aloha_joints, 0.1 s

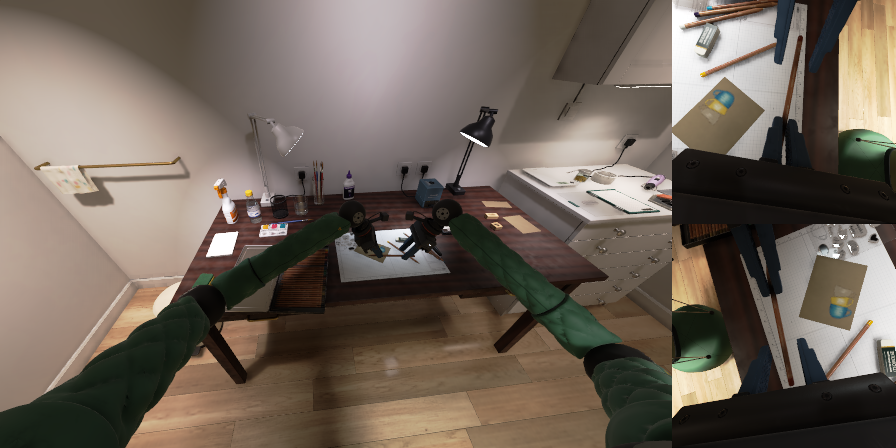R joints 24 49 -22 109 78 -89 131, 706 -324 101, 6 48 -87, 99 -13 0, 34. L joints 52 11 -63 93 -113 79 -30, 717 -233 95, -7 -51 -86, -99 13 0, 6. Torso joints 677. Camera 149 -14 698, 78 -8 -62, -10 -99 0
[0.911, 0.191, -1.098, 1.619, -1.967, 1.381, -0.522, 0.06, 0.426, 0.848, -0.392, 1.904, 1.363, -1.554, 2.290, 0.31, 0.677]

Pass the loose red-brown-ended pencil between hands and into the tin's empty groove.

[0.902, 0.246, -1.085, 1.652, -1.943, 1.383, -0.545, 0.00, 0.424, 0.858, -0.368, 1.900, 1.354, -1.542, 2.347, 0.31, 0.677]
